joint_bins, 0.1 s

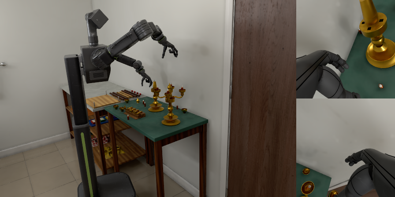R joints 127 32 -113 100 -94 68 -110, 561 -93 483, 0 0 -100, 100 0 0, 81, tips 13 -11 103, 20 89 104, 5 90 105, -8 34 56, -18 33 50. L joints 81 70 -105 102 76 -41 18, 494 318 189, -17 0 -98, -92 35 16, 54, tips 13 -6 105, 20 -72 105, 6 -72 105, -9 -34 55, -18 -33 50. Torso joints 861. Base. Camera -88 -1663 695, 27 92 -29, 95 -30 -6

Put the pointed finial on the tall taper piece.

128 128 128 128 128 128 128 255 128 128 128 128 128 128 128 128 128 128 128 128 128 128 128 121 129 126 121 133 134 117 170 128 128 128 128 128 128 128 128 128 128 128 128 128 128 128 128 128 128 128
